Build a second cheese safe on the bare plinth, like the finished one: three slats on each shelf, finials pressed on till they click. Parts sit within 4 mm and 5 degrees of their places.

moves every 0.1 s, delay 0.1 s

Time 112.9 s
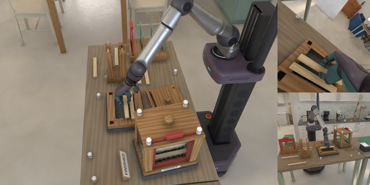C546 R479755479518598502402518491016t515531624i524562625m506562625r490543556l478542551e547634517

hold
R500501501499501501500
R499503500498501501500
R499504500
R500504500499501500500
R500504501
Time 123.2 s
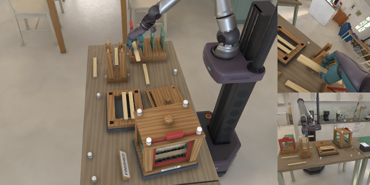C546 R492711546503600501401503488016t514531624i524561625m507562625r490542556l478541551e589609566

R485457451500501497500
R482466445500501497500
R480477440500500497500
R480487437500500496500
R480498436500501496500
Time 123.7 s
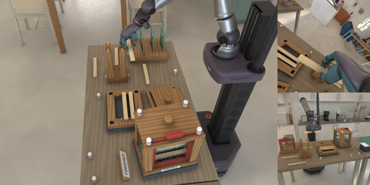C546 R484698522508600501401508488016t514531624i524561625m507562625r490542556l478541551e583607556

R480505437501501496500e459515476
R481514438501501497500
R481523441500501497500
R483533445500501497500
R485542451
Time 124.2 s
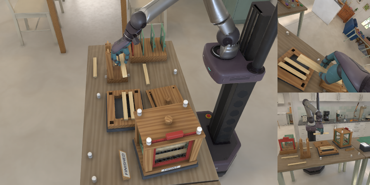C546 R475705495514599501401514490016t514531624i524561625m507562625r490542556l478541551e564616544

R488550459500500498500
R490556467e464531474
R492560475500500499500e467533477
R495563482e470533478
R497563487500501500500
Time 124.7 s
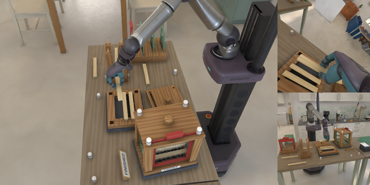C546 R470730480517599502402517490016t514531624i524561625m507562625r490542556l478541551e549629533

R499562492
R500554496500500500500
R500543499t506534485r500501500
R500529500
R501518501
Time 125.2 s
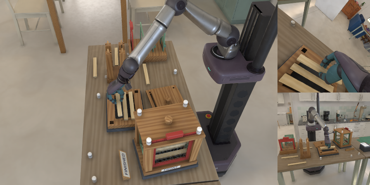C546 R469752478517598502402517491016t515531624i524561625m507562625r490543556l478541551e541640525

R501509501
R501505502
hold
hold
hold
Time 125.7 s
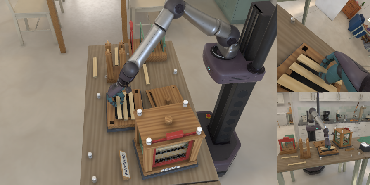C546 R470755478517599502402517491016t515531624i524562625m507562625r490543556l478541551e540641524

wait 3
R501499502
hold
hold
R500500502499502500500
R499502502498503500500
R499504501498503499500
R500504501
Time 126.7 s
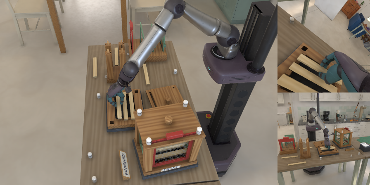C546 R469756478517599500402517493016t515531624i524562625m507562625r490543556l478541551e540642524

R500504501
R500504501
R499504501
R498503501
R497502501499500502500
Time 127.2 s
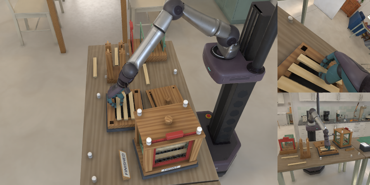C546 R469758478518598499402518493016t515531624i524562625m507562625r490543556l478541551e539644524

R497501501499500503500e499502498
R499501501499500507500e504495488
R502501501499500511500
R504502501499500513500
R505501501499500511500
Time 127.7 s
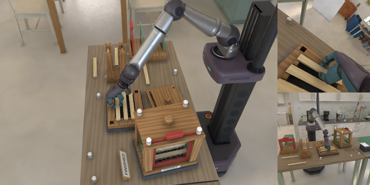C546 R468759478509600498401509493016t515530624i524561625m507561624r490543556l478541551e542640516

R504500501499500507500
R503499501
hold
hold
hold
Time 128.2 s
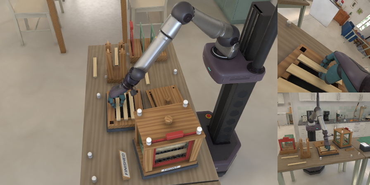C546 R468759478501600497400501493016t515531624i524561625m507562624r490543556l478541551e547638506

hold
R502499501t503518494i499490497m499492497
R502498501t501500500i500499500m500499500
Rt500498500i500502500m500502500
R502496501t500496500i499504500m500504500
R502490501t500497500i499504500m500504500
R502481502t500497500i500503500m500503500
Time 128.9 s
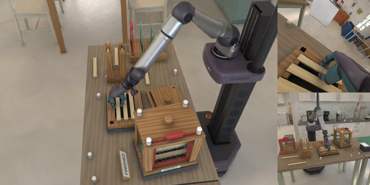C546 R469758478501600497400501493022t515527624i524564626m507565625r490543556l478541551e547637506

R501468505m500500499
R501456511i500501500m499500500r500500503l500499501
R502450522t500501500r500499504l501498505e512472544
R503450534t500501500m500501501r500498507l500499504e515471548
R504455544501499500500l501499506e517474550
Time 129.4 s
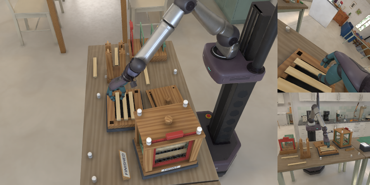C546 R469742482501600497400500493026t515526624i524567626m506567625r490542559l478540554e552626521

R505458550r500500503e519476550
R505462553r500500502l501499504e521480550
R505463554r500500502l500500502e523483550
R505464554500499500500e524486549
R506464555r500499501e525488548
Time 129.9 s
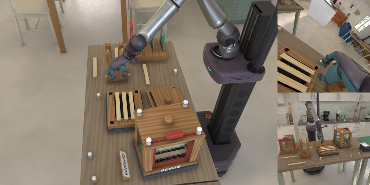C546 R471725504500600498400500493026t515526624i524567626m507567625r490541565l479539559e562617542

R505464555501499500500r500499501e527490546
R505464555e528493544
R506465555e528495541
R506467555e528497538
R506474554501499500500e524500535
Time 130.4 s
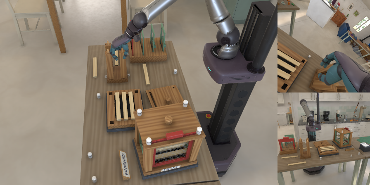C546 R473709528500600499400500492026t515526624i524567626m507567625r490540566l478539559e574613561

R505483550
R504498537
R502510523
R501514510
R501511503
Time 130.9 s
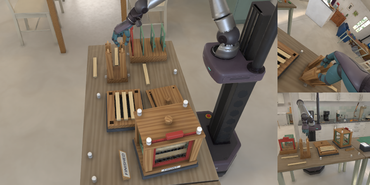C546 R475706545500600500400500491026t515526624i524567626m507567625r490540566l478539559e579615570

R501507500
R502504500
hold
R501500500
hold
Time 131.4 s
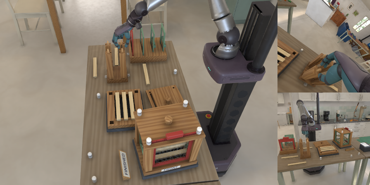C546 R475709546500600500400500491026t515526624i524567626m507567625r490540566l478539559e578616570

hold
hold
hold
R501500499
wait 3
R502500500t500495500i500506500m500506500
R501502500t500489500i500511500m500511500
R501503499
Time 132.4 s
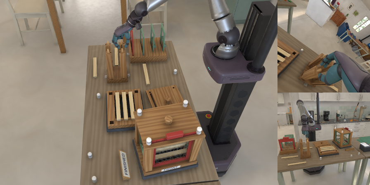C546 R475709545500600500400500491031t515524624i524570626m507570625r490540566l478539559e577616570

R501504499
R501503499
R501503499
R501503498
R501504498500499501500
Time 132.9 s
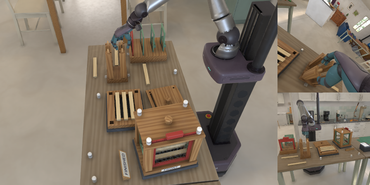C546 R474711545500600500400500491048t515515624i524578626m507578625r490540566l478539559e576616569

R501507499
R502511500
R502516500
R501519500
R501517500
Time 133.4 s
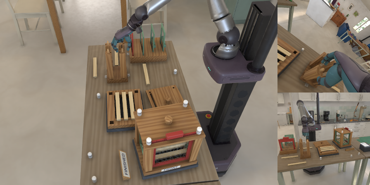C546 R475716545500600500401500490048t515515624i524578626m507578625r490540566l478539559e574617568

R501512500
R501507500
hold
R501501500
hold
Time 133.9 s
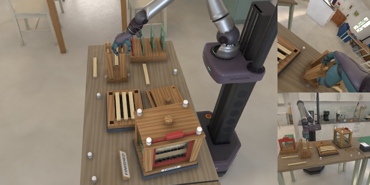C546 R474720544500600500401500490048t515515624i524578626m507578625r490540566l478539559e572618568

hold
hold
Rt500506500i500494500m500495500
hold
Ri500494500m500495500
Rt500504500i500493500m500495500
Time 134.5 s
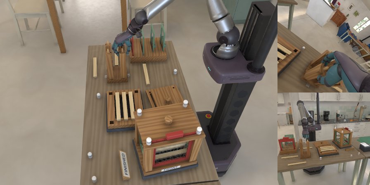C546 R475720545500600500401500490037t515520624i524572626m507573625r490540566l478539559e572618568

Rt500504500i500494500m500495500
Rt500504500i500493500m500495500
Rt500499500i500498499m500495500
Rt500501500i500497499m500499500
Rt501510498i499494498m499497498r500500499
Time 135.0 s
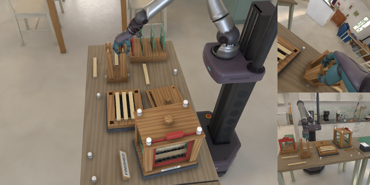C546 R475720545500600500401500490032t515520625i524567626m507568626r490540566l478539559e572618568

Rt502520496i499491498m499494498r500500497l501500497
Rt502525494i498488497m499491497
R501497500t502523494m500491497r500500497
R501495500i498486496m500490496r500500497l501500498
R501490500l501500498
R501484499r500500497l500500498
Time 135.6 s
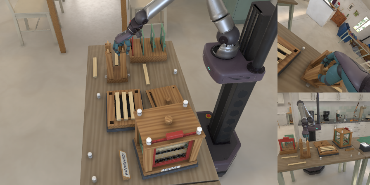C546 R475720545500600500401500490029t515523624i523567626m507567625r490540562l479539556e573618568

R502475497r500500497l500500498
R503468493
R506465485r500501498l500501498e515490496
R508467475
R511475465
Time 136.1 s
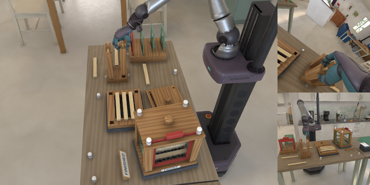C546 R476708541499600500401500490029t515523625i524567626m507567625r490540558l479540553e579613566

R513483457r500501499l500501499
R515489452
R516493451
R517494447r499501499l500501499
R518495442e501492469
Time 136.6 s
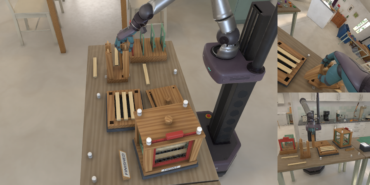C546 R481702522500600500401500490029t515523625i524567626m507567625r490541557l478541552e581608554

R519495438e500493470
R520495437e499495471
R520495437
R520495437
R520495437
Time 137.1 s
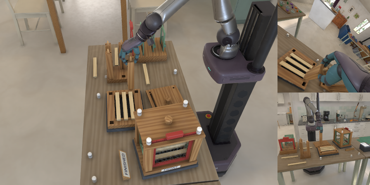C546 R489701494500600500401500490029t515523625i524567626m507567625r490542556l478542551e581605540

R519494437
R519496437
R519499438e485508476
R519506443
R517512450
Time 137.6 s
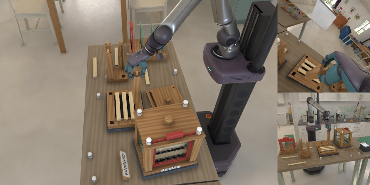C546 R496700466500600500401500490029t515523625i524567626m507567625r490542556l478542551e576607529

R512519465
R507521480
R503518493499501500500
R502512499
R501506501
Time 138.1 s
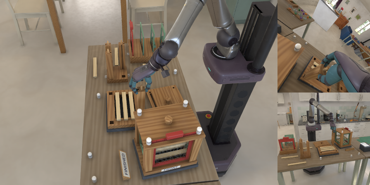C546 R500708454500600500400500491029t515523625i524567626m507567625r490542556l478542551e571611522

R501503501500500500500
hold
hold
hold
hold
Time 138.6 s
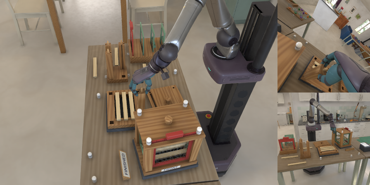C546 R500709454500600500400500491029t515523625i524567626m507567625r490542556l478542551e571611522

hold
R501498502
R501498503
hold
hold
